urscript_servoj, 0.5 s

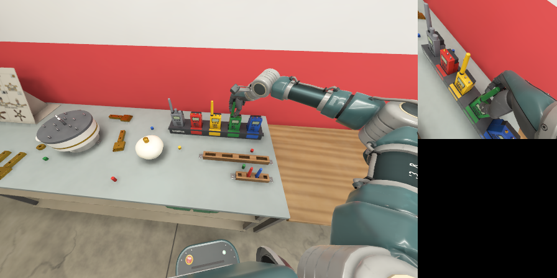R joints 93 57 -98 93 79 -49 33, 629 -213 953, -3 14 -99, 98 18 0, 14, tips 14 27 124, 15 67 126, 7 44 73, -10 40 65, -21 39 59. Torso joints 667. Base. Head -9 50. Camera 129 -17 1384, 63 -10 -77, -16 -99 0
servoj([1.6220, 0.9962, -1.7036, 1.6201, 1.3862, -0.8503, 0.5753])
rq_move(218)
set_thumb([0.014, 0.027, 0.124])
set_index([0.015, 0.067, 0.126])
set_middle([0.007, 0.044, 0.073])
set_ring([-0.010, 0.040, 0.065])
set_little([-0.021, 0.039, 0.059])
set_torso([0.667])
set_base([0.000, 0.000, 0.0000])
set_head([-0.1605, 0.8740])

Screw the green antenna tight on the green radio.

servoj([1.4456, 0.8486, -1.3967, 1.1935, 1.9735, -1.1870, -0.6832])
rq_move(219)
set_thumb([0.015, 0.026, 0.124])
set_middle([0.006, 0.044, 0.074])
set_ring([-0.010, 0.040, 0.066])
set_little([-0.021, 0.039, 0.060])
set_torso([0.663])
set_base([0.000, 0.000, 0.0003])
